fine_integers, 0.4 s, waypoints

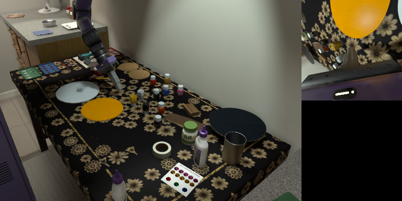R 289 -186 56, 14 -57 -81, -19 78 -59, 0. Camera -251 -1070 618, 54 65 -53, 77 -64 0
28899,-18601,5591,-3519,28958,-9436,0

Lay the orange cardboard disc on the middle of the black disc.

28910,-18529,2525,-3566,28975,-9429,0
